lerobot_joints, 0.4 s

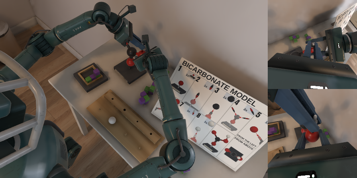R joints 91 20 -80 77 -93 50 -23, 618 49 183, 44 64 -64, 90 -30 32, 42. L joints 79 27 -50 82 -102 73 5, 617 59 238, 46 -61 -64, -71 -69 15, 10. Torso joints 261. Base. Camera 133 -298 839, 43 32 -85, 69 -72 7
{"right_j1.pos": 90.9, "right_j2.pos": 20.5, "right_j3.pos": -80.2, "right_j4.pos": 77.0, "right_j5.pos": -92.5, "right_j6.pos": 49.6, "right_j7.pos": -23.2, "right_grip.pos": 38, "left_j1.pos": 78.9, "left_j2.pos": 27.4, "left_j3.pos": -49.9, "left_j4.pos": 82.3, "left_j5.pos": -101.6, "left_j6.pos": 72.5, "left_j7.pos": 5.2, "left_grip.pos": 9, "t1.pos": 260.9, "forward.pos": 0.0, "left.pos": 0.0, "turn_left.pos": 0.0}

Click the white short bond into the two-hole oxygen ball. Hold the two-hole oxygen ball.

{"right_j1.pos": 91.1, "right_j2.pos": 20.4, "right_j3.pos": -80.1, "right_j4.pos": 76.8, "right_j5.pos": -92.3, "right_j6.pos": 49.8, "right_j7.pos": -23.3, "right_grip.pos": 29, "left_j1.pos": 77.9, "left_j2.pos": 27.5, "left_j3.pos": -50.2, "left_j4.pos": 82.7, "left_j5.pos": -102.0, "left_j6.pos": 71.7, "left_j7.pos": 5.0, "left_grip.pos": 0, "t1.pos": 261.0, "forward.pos": -0.1, "left.pos": 0.0, "turn_left.pos": 0.0}
